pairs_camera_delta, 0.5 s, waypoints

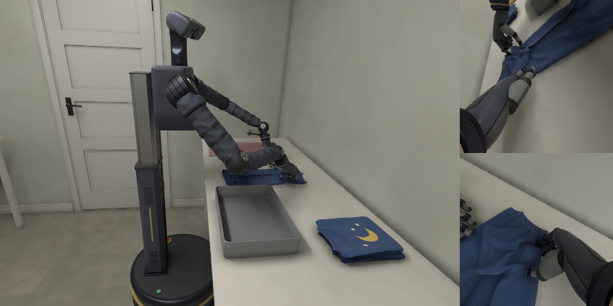R 308 143 1299, -7 81 58, 98 -4 17, 30, tips 17 15 126, 15 78 127, 6 43 73, -10 41 65, -21 39 59. L 220 59 1522, -6 90 43, -32 -42 85, 30, tips 55 -104 74, 27 -144 97, 5 -154 102, -18 -145 97, -40 -123 85. Base. Camera 592, 4 -94 -35

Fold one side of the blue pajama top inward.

R: position x=-1 y=+6 z=+1 rotation rx=-0.4 ry=-0.1 rz=+0.4 grip=+46 thumb thumb_x=-3 thumb_y=-31 thumb_z=-4 index index_x=+0 index_y=+30 index_z=-4 middle middle_x=+0 middle_y=+0 middle_z=+0 ring ring_x=+0 ring_y=+0 ring_z=+1 little little_x=+0 little_y=+0 little_z=+0 | L: position x=+1 y=+1 z=+0 rotation rx=+0.0 ry=+0.0 rz=+0.1 grip=-1 thumb thumb_x=+1 thumb_y=-1 thumb_z=+0 index index_x=+0 index_y=+1 index_z=+1 middle middle_x=+0 middle_y=+1 middle_z=+1 ring ring_x=+0 ring_y=+0 ring_z=+0 | base forward=+0 left=+0 turn_left=+0.0
